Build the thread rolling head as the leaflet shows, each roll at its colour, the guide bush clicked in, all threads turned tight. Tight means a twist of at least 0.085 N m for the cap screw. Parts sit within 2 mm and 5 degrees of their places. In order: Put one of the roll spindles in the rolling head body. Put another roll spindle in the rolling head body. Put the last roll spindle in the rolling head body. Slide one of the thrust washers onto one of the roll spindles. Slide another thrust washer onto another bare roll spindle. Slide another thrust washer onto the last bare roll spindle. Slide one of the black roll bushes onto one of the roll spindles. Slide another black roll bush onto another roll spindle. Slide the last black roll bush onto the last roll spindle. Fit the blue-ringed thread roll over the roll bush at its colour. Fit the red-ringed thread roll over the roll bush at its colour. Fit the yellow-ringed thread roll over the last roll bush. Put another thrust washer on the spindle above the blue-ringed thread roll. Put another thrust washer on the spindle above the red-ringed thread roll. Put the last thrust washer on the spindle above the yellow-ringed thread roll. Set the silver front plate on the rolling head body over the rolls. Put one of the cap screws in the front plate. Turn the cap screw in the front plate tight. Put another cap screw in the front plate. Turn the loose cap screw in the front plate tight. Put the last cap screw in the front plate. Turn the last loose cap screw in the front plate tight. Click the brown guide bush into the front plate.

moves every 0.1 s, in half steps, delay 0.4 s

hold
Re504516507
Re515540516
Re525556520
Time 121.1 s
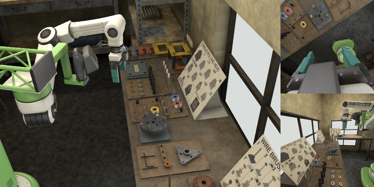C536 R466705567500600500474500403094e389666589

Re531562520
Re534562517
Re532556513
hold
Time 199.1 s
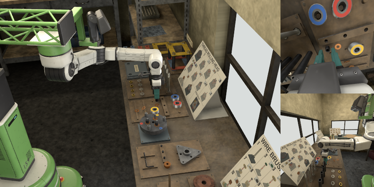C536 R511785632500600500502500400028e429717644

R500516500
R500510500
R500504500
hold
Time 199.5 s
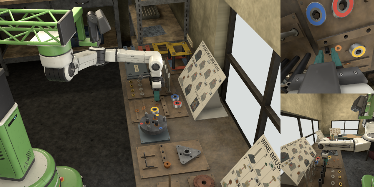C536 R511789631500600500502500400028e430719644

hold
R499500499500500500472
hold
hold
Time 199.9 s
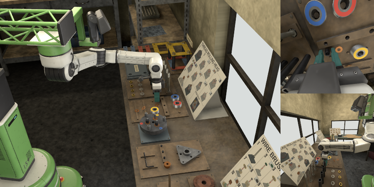C536 R511791632500600500502500400028e430720643

hold
hold
hold
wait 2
R500492500
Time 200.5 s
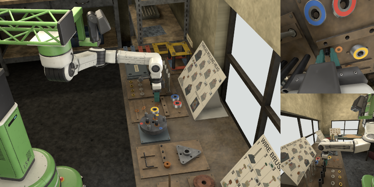C536 R511791631500600500502500400018e430720643

R500478497
R499458484
R496440462
R495434438e513466507
R495440418
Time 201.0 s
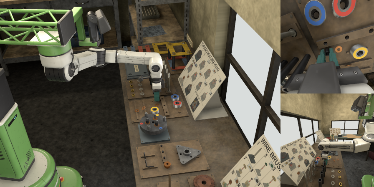C536 R511790631500600500502500400017e430720643

R492450407
R492456401
R492462401
R492466398e543492483
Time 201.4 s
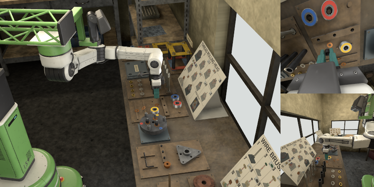C536 R510778622501600501502501400017e430715645

R492470398e548488481
R491474397
R491480400499500501500
R494488405
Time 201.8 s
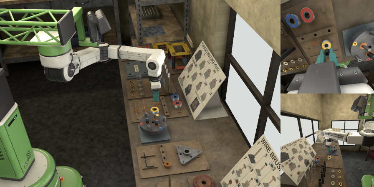C536 R509769602501600500502500400017e436713643

R495494424
R495502449
R497506475
hold
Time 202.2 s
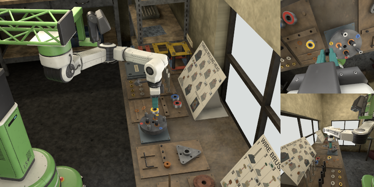C536 R507764580500600500502500400017e446712638

hold
hold
hold
hold
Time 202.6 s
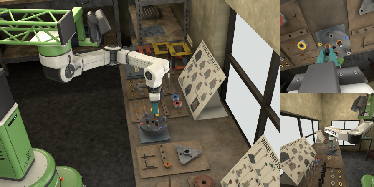C536 R506765571500600500502500400017e452713634

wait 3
R499504499
R499508499
R500510500e500498500
R500510500
R500510500
R500512500
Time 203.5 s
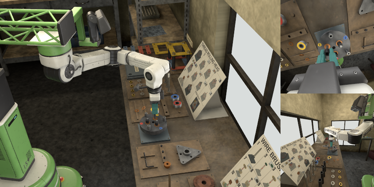C536 R506766571500600500502500400017e452714634

R499510501
R499510501
R500510500
R500512500
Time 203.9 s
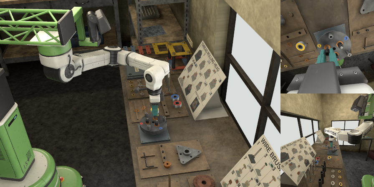C536 R506768571500600500502500400017e452714633

R500512500
R500510500
R500510500
R499510499
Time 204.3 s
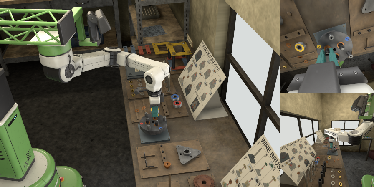C536 R506770571500600500502500400017e452716633

R499508499
R500504500
hold
hold
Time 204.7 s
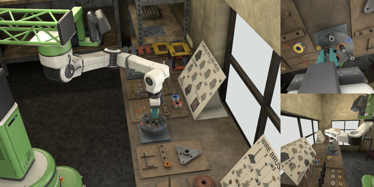C536 R506773571500600500502500400017e451717633

hold
R500500500501500499510
R500500500501500499508
R500500500500500500500
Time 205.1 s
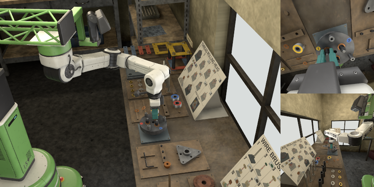C536 R506774571500600500502500400017e451718633

hold
R500492500
R500476500
R500462503
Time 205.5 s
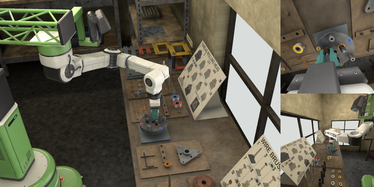C536 R506774571500600500502500400024e451717633

R503452509
R513458527500500500529e500468511
R528480557
R542502582
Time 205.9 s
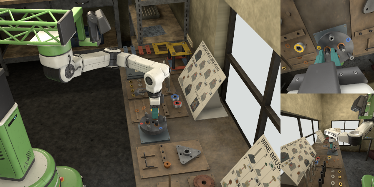C536 R506771571500600500502500400025e452717633

R549518595
R549526598
R549532598e490498507
R550534597e497496503
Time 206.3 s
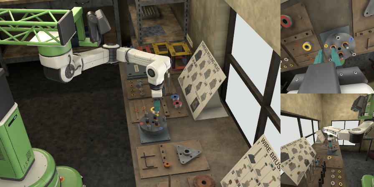C536 R510764579500600500502500400033e451711635

R549536598e501500499
R547538597e511506492
R549538595e518504487
R547538591
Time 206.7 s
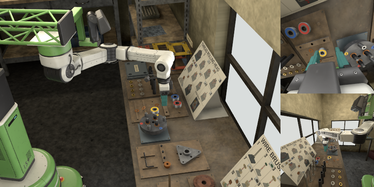C536 R521770599500600500502500400054e447712638

R545538585
R536536571
R525526548
R515516527
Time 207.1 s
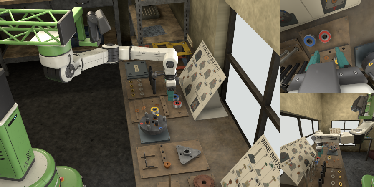C536 R531778620499600500502500400054e449712636

hold
hold
hold
R500500500
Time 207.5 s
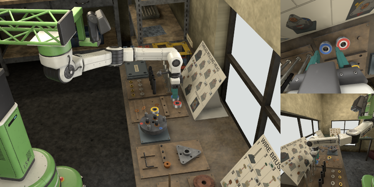C536 R537785633500600500502500400054e455714632

hold
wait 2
R500510500
R501520501
R501526501
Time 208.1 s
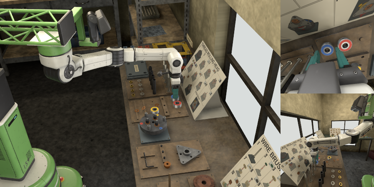C536 R538785634500600500502500400054e456714631

R500524500
R499518499
R500512500
hold
hold
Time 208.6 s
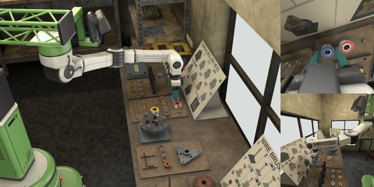C536 R538789634500600500502500400054e457716630

hold
R499500499500500500460
R499500499500500500460
R500500500500500500460
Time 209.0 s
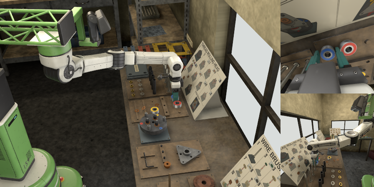C536 R538792634500600500502500400054e457717629

R500498500
R500498500
R500498500500500500460
R500498500500500500490
R500498500500500500490
R500490500500500500490
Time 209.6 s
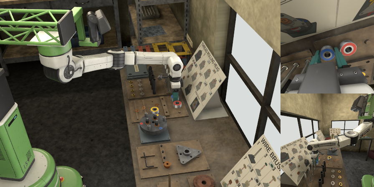C536 R538792634500600500502500400048e457717629

R500476500
R496460490501504499500e491476517
R489448474503512500500
R478446452504522499500
R469448429504530499500
R464454412506534497500
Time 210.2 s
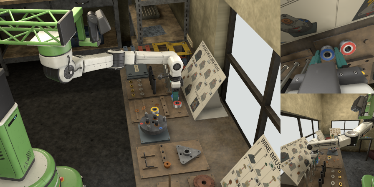C536 R538790634500600500502500400047e457716629

R464456406506536497500e483482517
R461462404504536499500e491482511
R460466405504536499500e496484507
R460468402506536497500e504484501
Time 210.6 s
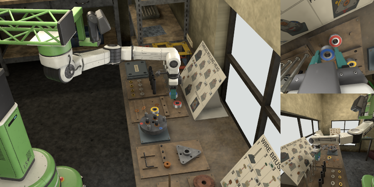C536 R534780624502600503488503401047e452712635

R461468401506536497500e513484496
R461472401506536497500e523484489
R461476401506536497500e526486486
R460478399506536497500e533488479
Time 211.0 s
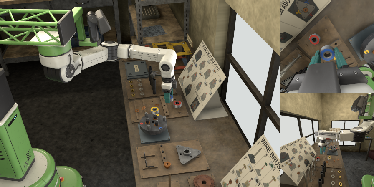C536 R526772605505600506463508408047e449709638

R460480399506536497500e538488473
R461486404504534499500e541490471
R464494409504530499500
R471504428503520500500
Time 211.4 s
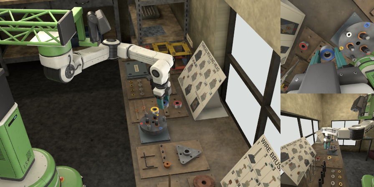C536 R518766585509599509441513421047e452705636

R482512453
R490514479500502500500
hold
hold
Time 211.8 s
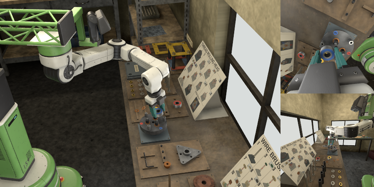C536 R510764565513599510424517438047e461704630

hold
hold
hold
hold
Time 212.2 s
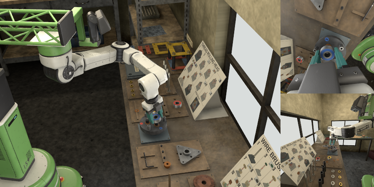C536 R507766558514598511421517441047e464706627

hold
R500500500
R500506500
R500510500
R500510500
R500508500
R500508500
R500506500501500501500
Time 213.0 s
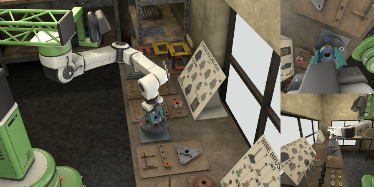C536 R507767558514598510421517441047e464706627

R501502501
R503498503499500501500
R504498504496500504500
R503500503493500510500
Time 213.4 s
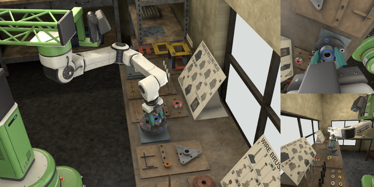C536 R507769558514598510421517441047e463707627

R501500501490500515500
R500500500487500515500
R500502500489500514500
R499504499494500508500
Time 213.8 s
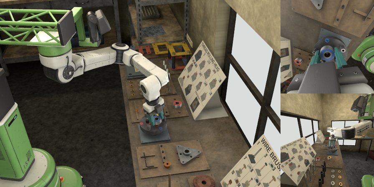C536 R508770559511599509421514441047e463708627

R499506499
R499508499
R499510499
R499510499
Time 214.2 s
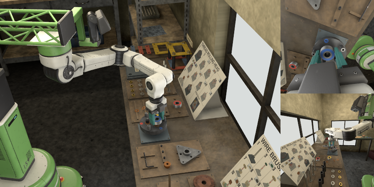C536 R508771559500600501420501440047e462710627

R500510500
R500508500
R500506500e500498500
Re500498500
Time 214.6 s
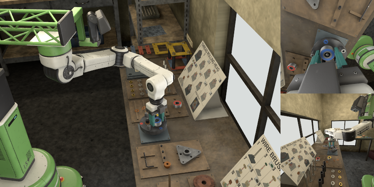C536 R508773559500600501420500440047e462712627

hold
hold
R497500500500500500510
R497500500500500500508
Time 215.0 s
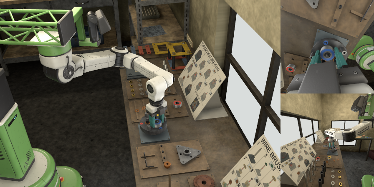C536 R508775559500600501420500440047e462713627

R500500500
hold
hold
hold
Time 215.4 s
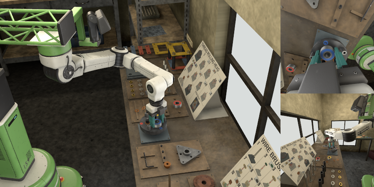C536 R508775559500600501420500440047e462713627

R500490500
R500476500
R503456506500494500500
R508440517500482500500e498466513
R519444540500472500500e491468517
